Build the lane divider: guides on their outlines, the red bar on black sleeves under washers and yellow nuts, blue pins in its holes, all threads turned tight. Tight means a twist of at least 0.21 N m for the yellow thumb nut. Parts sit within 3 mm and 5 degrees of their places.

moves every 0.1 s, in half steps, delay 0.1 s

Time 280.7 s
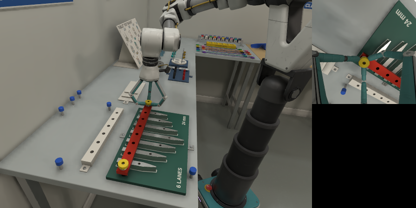C533 R497613414500600500482500402024t500482666i517508666m484509666e525524500

R503496495500640500500
R503496495500640500500
R503496495500642502500e511516502
R503496495502642501500
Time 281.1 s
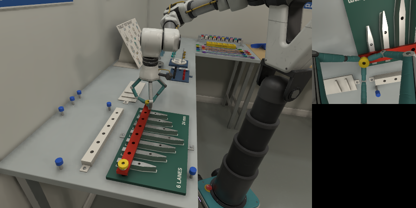C533 R498613414500600500414500449024t500482666i517508666m484509666e527528500

R503496495502642500500
R501496496500642500500
R501496496500640500500
R501496498500640502500e515518503
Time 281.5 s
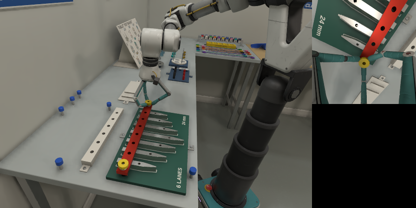C533 R498613414500600500405500532024t500482666i517509666m483509666e528532499

R501496498500638502500
R501496498500618502500
R501496498500594500500
R501496498500556500500
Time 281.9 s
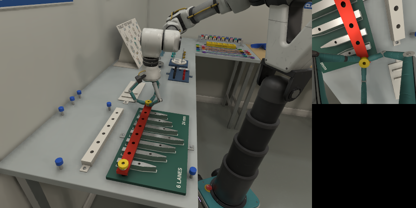C533 R498613414500600500455500589024t500482666i517509666m484509666e531536499

hold
hold
hold
hold
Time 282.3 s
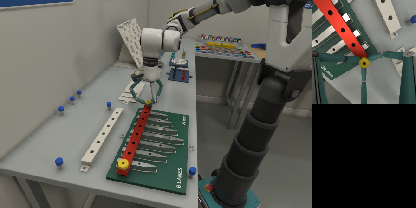C533 R498613414500600500471500596024t500482666i517509666m484509666e532537499

R501496498500496500500t500502499i496498498m504498498
R501496498500488500500t500499500i499500500m501500500
R501496498500470500500i501500500m499500500
R501498498502448500500t500498500i501500500m499501500
R501498498502414500500t500498500i502501500m499501500e489476507
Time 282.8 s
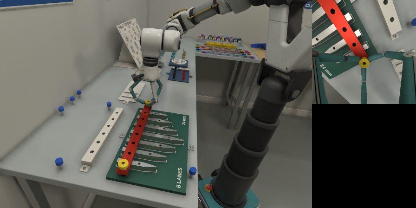C533 R498613414500600500464500593027t500481666i517510667m482510667e532537499

R504498499500386500500t500498500i502501500m499502500
R502498500500368500500
R504498499500362500500m500501499
R502498500500360500500
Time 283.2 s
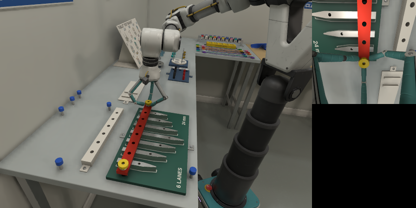C533 R498613414500600500417500556031t500479666i520511667m480511667e529533499

R504498499500358500500e490472509
R502498500500358500500t500499501m499500501
R502498500500358500500t500498501
R501498498500360500500t500498501i501501500
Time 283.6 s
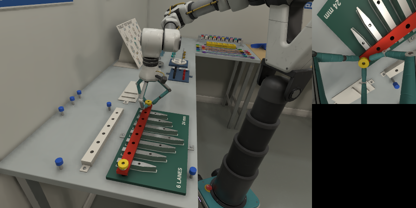C533 R498613414500600500404500473032t500478666i520511667m480512666e527529499

R504498499500360500500
R504496499500360500500e491474504
R504496499500358500500
R502496500500358500500
